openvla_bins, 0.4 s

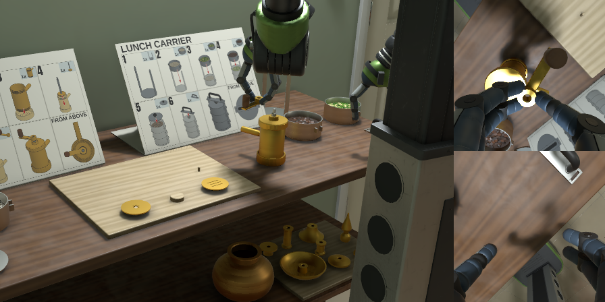R 393 -93 1742, -3 92 39, 99 8 -11, 79, tips 0 -49 146, 12 48 147, -12 48 146. L 78 -135 1631, -5 92 40, -96 -15 23, 11, tips 0 14 144, 12 -14 146, -12 -14 146. Base. Camera 700, 4 -92 -40

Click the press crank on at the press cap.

128 128 128 128 128 128 161 128 128 128 128 128 128 128 128 128 146 122 139 128 128 128 0 128 128 128 128 128 128 128 128 128 128 128 128
